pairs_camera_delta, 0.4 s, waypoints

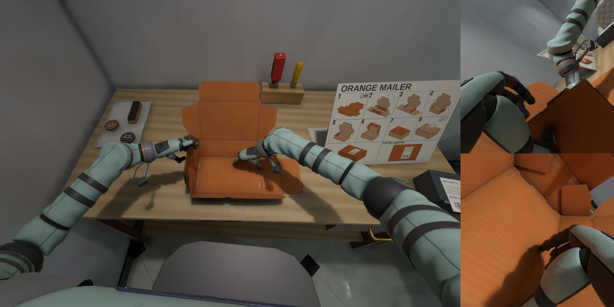R 59 46 740, -1 52 85, -98 -17 10, 62, tips 13 -13 102, 13 86 105, 5 36 63. L -125 0 622, 58 23 78, -71 61 35, 26, tips 14 -13 90, 13 -66 91, 5 -37 62. Base. Head 5 52. Camera 654, -1 -55 -83

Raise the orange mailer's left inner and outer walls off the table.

R: position x=+3 y=+9 z=+10 rotation rx=-0.2 ry=+0.2 rz=+0.2 grip=-15 thumb thumb_x=+3 thumb_y=+11 thumb_z=+3 index index_x=+1 index_y=-13 index_z=+3 middle middle_x=+0 middle_y=+0 middle_z=+0 | L: position x=-51 y=-4 z=+6 rotation rx=-5.0 ry=-13.0 rz=-4.0 grip=-1 thumb thumb_x=+1 thumb_y=+0 thumb_z=+0 index index_x=+0 index_y=+0 index_z=+0 middle middle_x=+0 middle_y=+0 middle_z=+0 | base forward=+0 left=+0 turn_left=+0.0 | head pan=-0.1 tilt=-0.1
